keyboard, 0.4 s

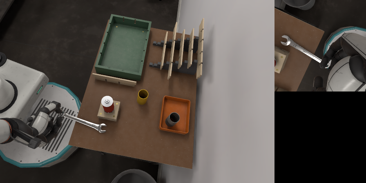R -236 656 185, 36 52 78, -15 85 -50, 12, tips 24 43 154, 25 89 155, 8 62 105, -14 57 94, -30 55 84. Camera 772, 6 92 39, 100 -7 0

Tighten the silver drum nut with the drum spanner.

> a2 f71 s7 i15 q3 l3 z2 index 0 1 1
